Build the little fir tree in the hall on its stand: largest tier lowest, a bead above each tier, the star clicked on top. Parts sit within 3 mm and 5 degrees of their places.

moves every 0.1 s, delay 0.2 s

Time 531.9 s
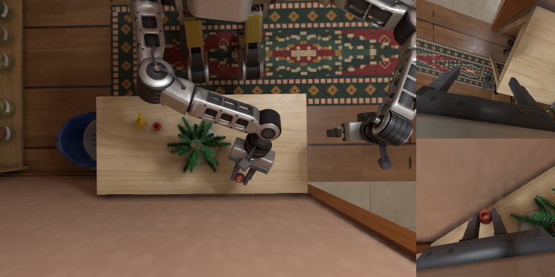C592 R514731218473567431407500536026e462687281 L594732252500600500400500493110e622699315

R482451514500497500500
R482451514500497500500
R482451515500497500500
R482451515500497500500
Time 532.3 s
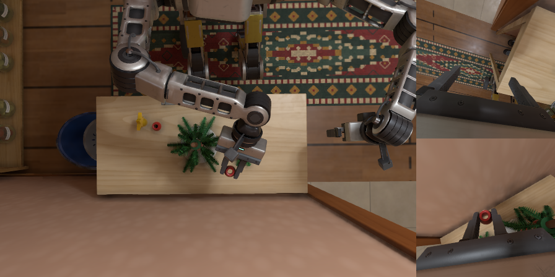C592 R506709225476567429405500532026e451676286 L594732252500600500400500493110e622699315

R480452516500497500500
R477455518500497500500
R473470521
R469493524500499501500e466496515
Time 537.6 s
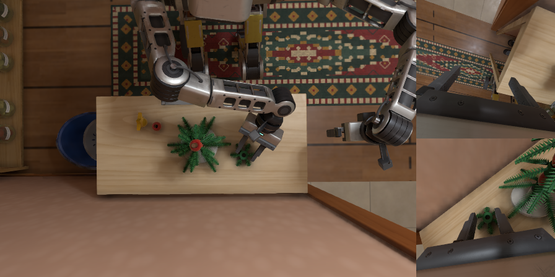C592 R520745235463567435413500549041e471690282 L594732252500600500400500493110e622699315

R499505499
R498511497
R498516496
R498517496
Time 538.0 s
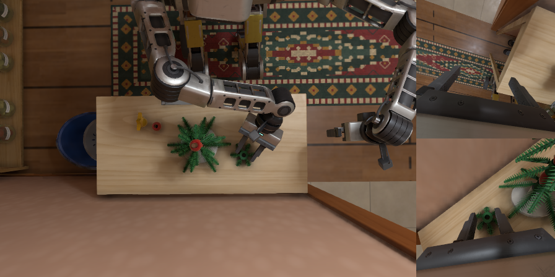C592 R520746235463567435413500549041e472690282 L594732252500600500400500493110e622699315

R498512498
R499505499
hold
hold
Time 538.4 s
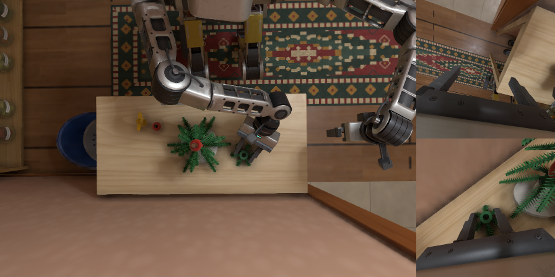C592 R519752233463567435413500549041e472694281 L594732252500600500400500493110e622699315

R500500500500501500460
hold
R500500500500500500500
hold
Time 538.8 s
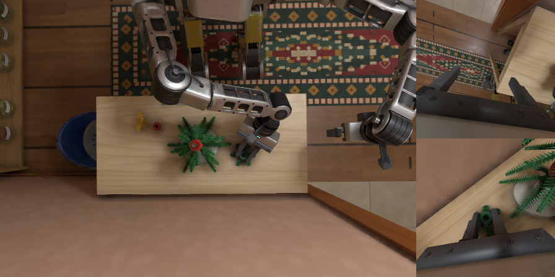C592 R519752233463567436413500550026e472694280 L594732252500600500400500493110e622699315

R500499500
R500493500
R500483500
R498468501
R496456501
R494449501
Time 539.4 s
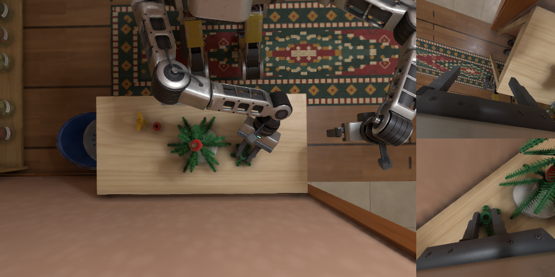C592 R519749233463567435413500550026e471692281 L594732252500600500400500493110e622699315

R492447502e490472511
R491446502e491472513
R492446502
R492446502
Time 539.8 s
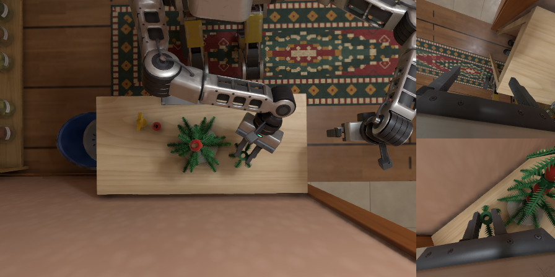C592 R517727234463567435413500550026e467681285 L594732252500600500400500493110e622699315

R492446502e497473519
R492446502500499500500e500474521
R491446502e500480518
R486449503e497480518
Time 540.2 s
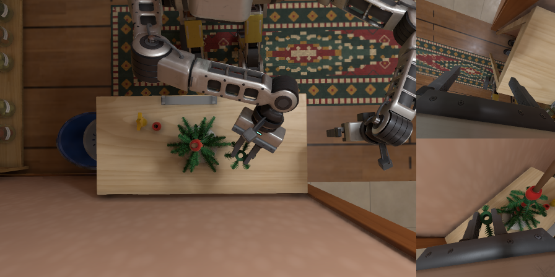C592 R513700235463567436413500550026e464668294 L594732252500600500400500493110e622699315

R479453505e491479519
R466468508e473481516
R454485510e457482517
R452500511e451488515
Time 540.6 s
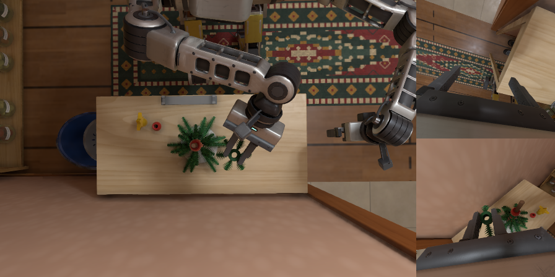C592 R505679237464567435413500549026e458659301 L594732252500600500400500493110e622699315

R459510511
R475516506
R491516502
R499510500
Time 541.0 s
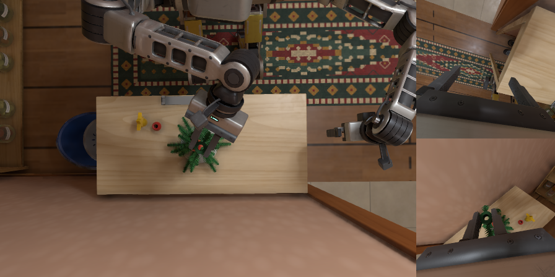C592 R486680241464567435413500549026e440656305 L594732252500600500400500493110e622699315

R500503500
hold
hold
R500501500
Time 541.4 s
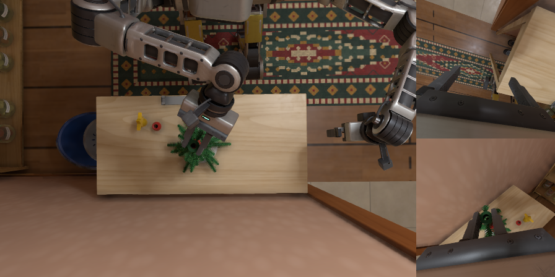C592 R485683241464567435413500549026e439657305 L594732252500600500400500493110e622699315

R499502500
R499504500
R500507500
R500513500
R500520500
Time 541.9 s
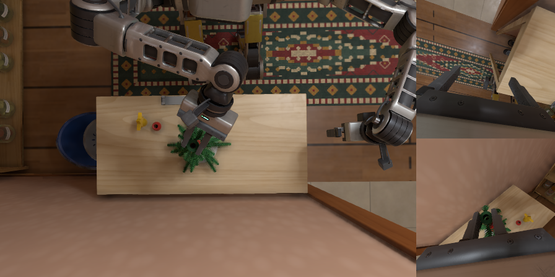C592 R485685241464567435413500549026e439657305 L594732252500600500400500493110e622699315

R500526500
R500529500
R500524501
R500516501
